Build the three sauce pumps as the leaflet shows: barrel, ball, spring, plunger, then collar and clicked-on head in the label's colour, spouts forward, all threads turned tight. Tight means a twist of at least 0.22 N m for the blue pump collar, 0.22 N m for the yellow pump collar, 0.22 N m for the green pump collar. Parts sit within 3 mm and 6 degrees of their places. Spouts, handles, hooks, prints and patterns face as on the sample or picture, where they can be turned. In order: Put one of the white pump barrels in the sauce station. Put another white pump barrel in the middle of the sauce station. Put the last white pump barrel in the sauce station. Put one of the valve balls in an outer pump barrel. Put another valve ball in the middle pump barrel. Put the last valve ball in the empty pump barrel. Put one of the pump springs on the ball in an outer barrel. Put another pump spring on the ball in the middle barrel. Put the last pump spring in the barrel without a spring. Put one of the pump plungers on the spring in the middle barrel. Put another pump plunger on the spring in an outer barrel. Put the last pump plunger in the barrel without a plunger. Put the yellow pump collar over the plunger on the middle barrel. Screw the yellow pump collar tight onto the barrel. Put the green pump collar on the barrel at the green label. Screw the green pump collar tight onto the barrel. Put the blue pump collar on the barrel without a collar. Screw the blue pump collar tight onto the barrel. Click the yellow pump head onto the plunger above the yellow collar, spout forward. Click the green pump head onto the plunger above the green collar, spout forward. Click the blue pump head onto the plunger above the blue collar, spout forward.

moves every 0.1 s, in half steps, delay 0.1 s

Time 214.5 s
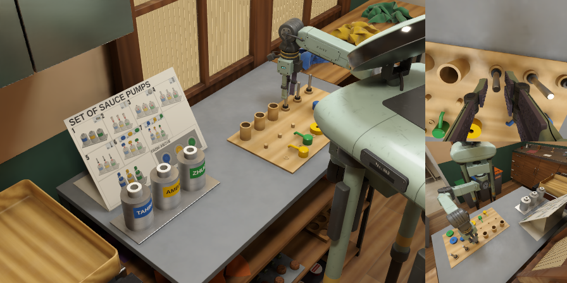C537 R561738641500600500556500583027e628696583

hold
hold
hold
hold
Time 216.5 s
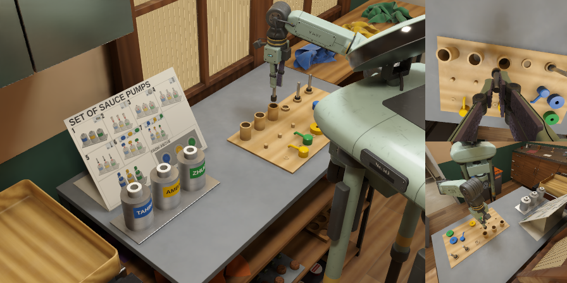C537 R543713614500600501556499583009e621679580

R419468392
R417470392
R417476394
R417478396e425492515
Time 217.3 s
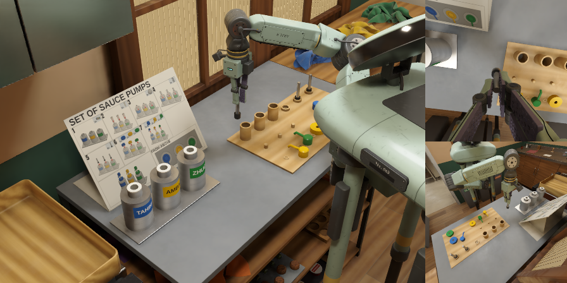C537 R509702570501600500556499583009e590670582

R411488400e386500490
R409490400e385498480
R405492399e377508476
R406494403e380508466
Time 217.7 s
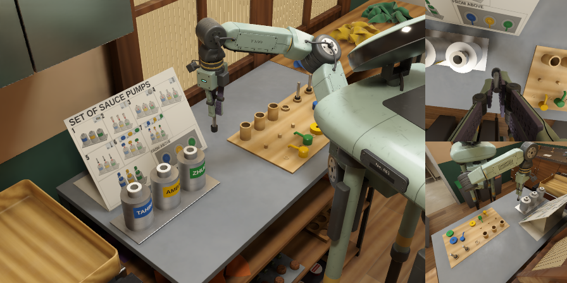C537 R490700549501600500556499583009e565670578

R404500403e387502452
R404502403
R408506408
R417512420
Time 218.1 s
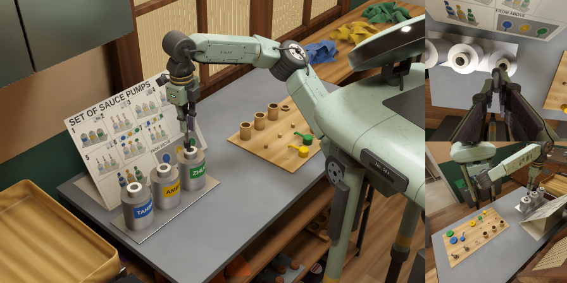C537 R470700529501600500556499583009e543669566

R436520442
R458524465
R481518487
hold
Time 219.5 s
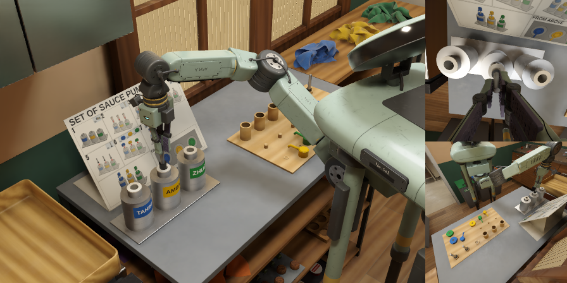C537 R458706517500600500556500583009e533671560

R500512500
R498516502
R498514502
R500514502
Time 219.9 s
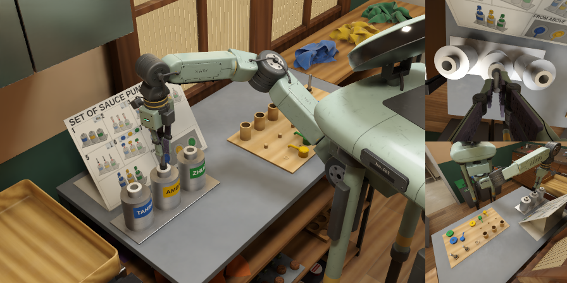C537 R458708517500600500556500583009e533672560

R500514500
R500514500
R498514500
R498514502
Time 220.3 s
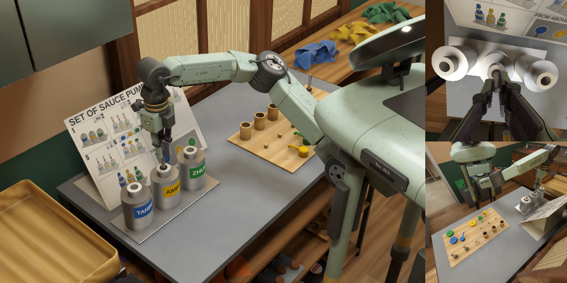C537 R458710517500600500556500583009e533673561

R500514502
R500514500
R500512500
hold
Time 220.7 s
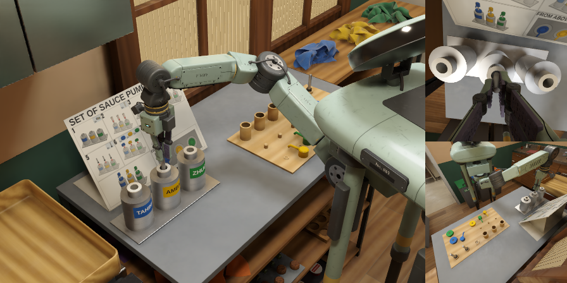C537 R458712517500600500556500583009e534674562

hold
R500500500
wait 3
R500500500500500500515
hold
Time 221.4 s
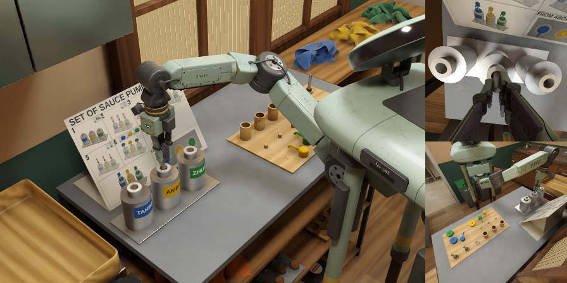C537 R458712517500600500556500583008e534674562

hold
hold
hold
hold
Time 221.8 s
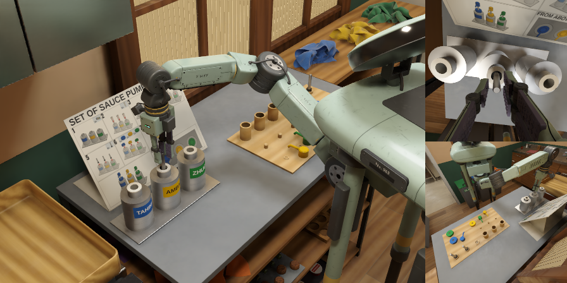C537 R458712517500600500556500583024e534674562

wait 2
R522494494500500500504
R547488489e521504521
R574484501e535514540
R591488520e558512554
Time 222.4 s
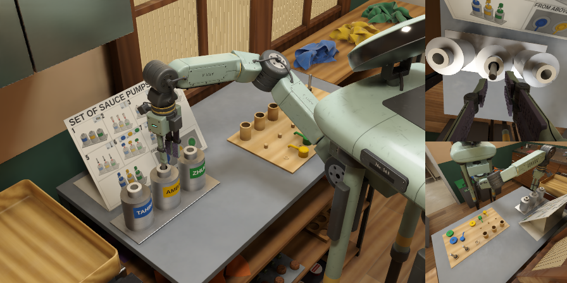C537 R467710516500600500556500583028e538675566

R603492545498502498500
R608496563
R607502581500504498500
R602506589500506498500
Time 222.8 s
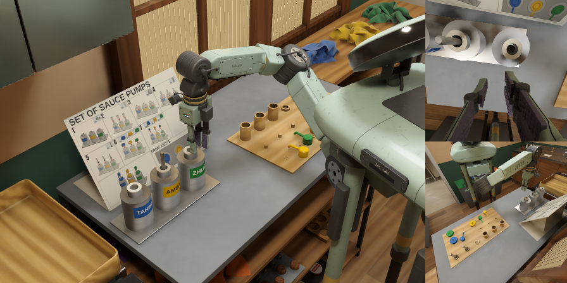C537 R488709528499600500557500582028e558676579

R598508595500506498500e621518546
R594510597500506498500
R589510600500506498500
R585512604500506498500e617528518
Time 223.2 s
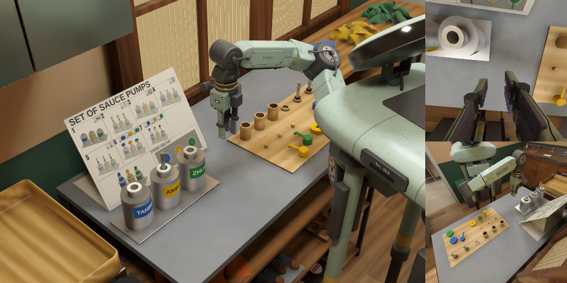C537 R508711548499600500561501579028e583682588

R581514606500506498500e624506498
R581514608500506498500e621506490
R579514608500506498500e612500480
R577516611500506498500e602506479
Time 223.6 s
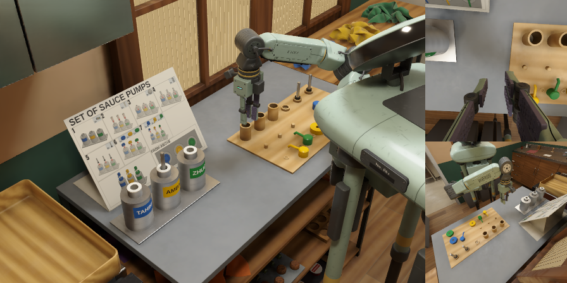C537 R525714571500600499564501577028e609684587

R573514609502506498500e588494470
R573516611502506500500e576500471
R571516611502506500500e559514480
R569518613500506500500e550508479
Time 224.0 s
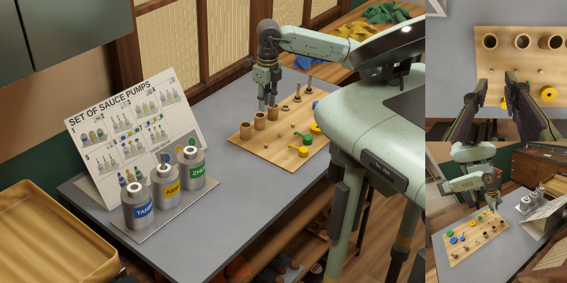C537 R540717594500600499567501574028e625685581

R567518613502506498500e540494477
R567516613502506498500e527502486
R566516615502506500500
R566520619502506500500
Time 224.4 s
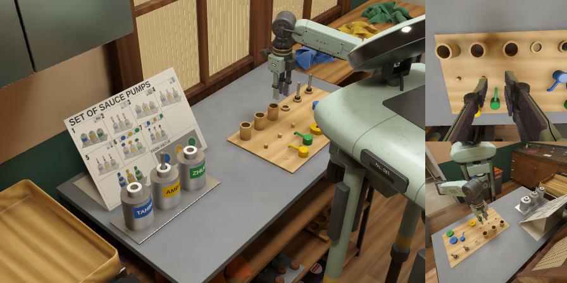C537 R554721617500600499570501571028e631687579

R564520617502506500500
R560520614502506498500
R560520616502506498500
R553520608502506498500
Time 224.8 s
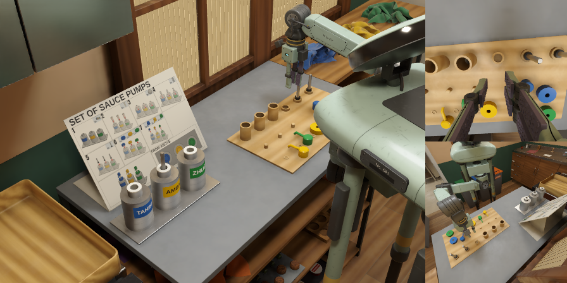C537 R568725642500600499573501568028e629690581

R544518589504506500500
R530514562
R514508533
R501502512502500498500
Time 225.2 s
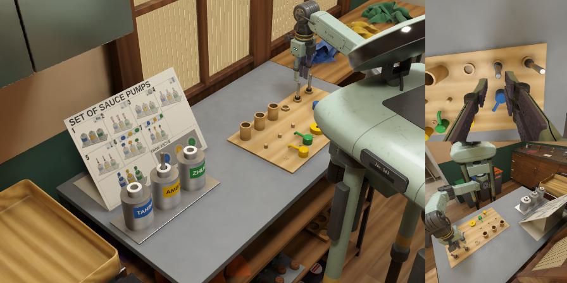C537 R575728655499600499575501566028e625692584

hold
hold
R496522500
R496544500
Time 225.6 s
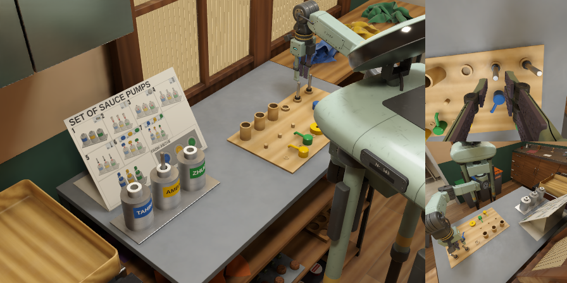C537 R575729656500600500575500566028e625693584

R498552502
R498540502
R498522500
hold
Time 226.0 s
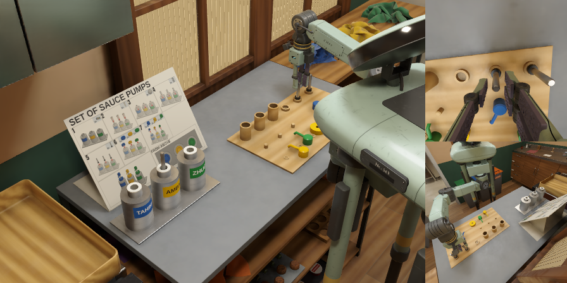C537 R574738656500600500575500566028e626697585

hold
R500500500
R500500500500500500472
hold
hold
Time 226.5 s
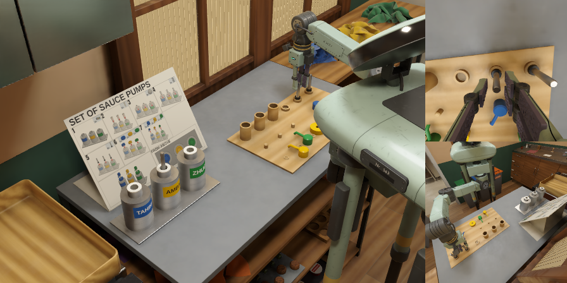C537 R574738656500600500575500566024e626697585

hold
hold
hold
hold
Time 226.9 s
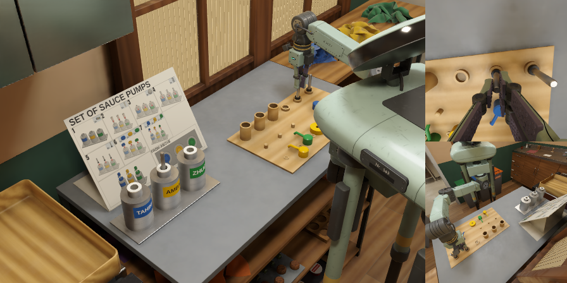C537 R574738656500600500575500566009e626697585

hold
hold
hold
hold
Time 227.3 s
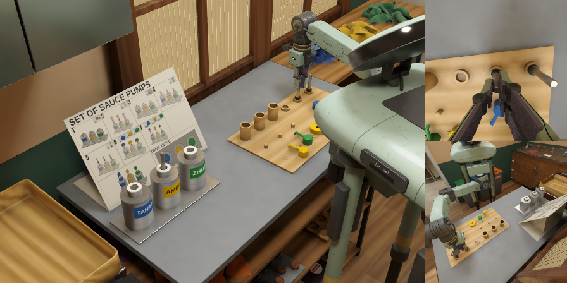C537 R574738656500600500575500566009e626697585

hold
R498480498
R495458492
R478446466
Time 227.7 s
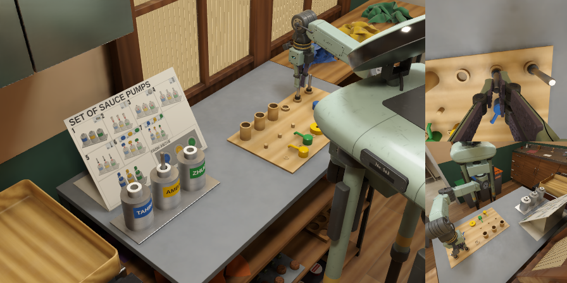C537 R574734655500600500575500566008e626695584

R458446437
R442452412
R433456399
R429462395
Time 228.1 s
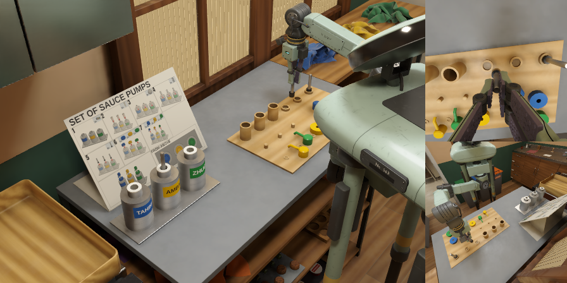C537 R563724639500600501575499566008e628689581

R425464393
R421468390
R419470392
R417472392
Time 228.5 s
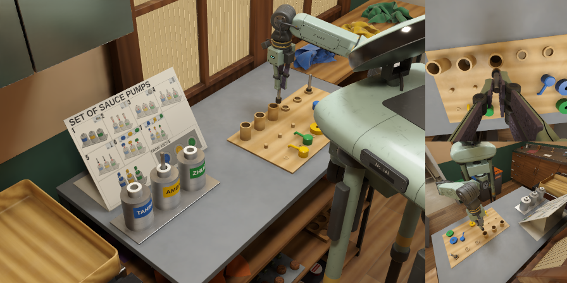C537 R547717616501600501575499566008e625682580

R415472392e457474507
R415474394
R415476396
R413478396
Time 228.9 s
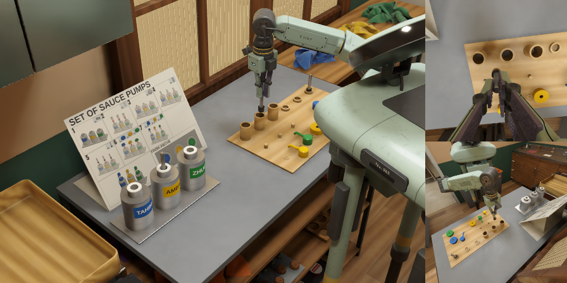C537 R530712594501600501575499566008e615676581

R411478396e421480511
R409478398e409492516
R409480400e403492511
R409482400e391498509
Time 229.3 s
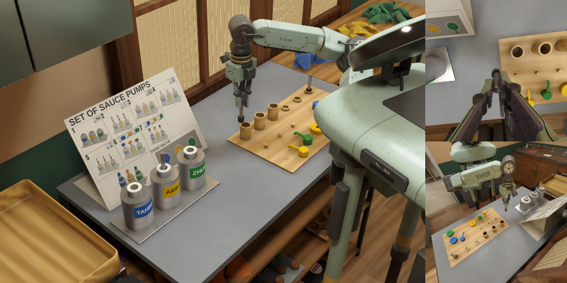C537 R511707573501600500575499566008e597672583

R406482401e390492497
R406484405e384502492
R404486403e379500482
R408492410e390494470
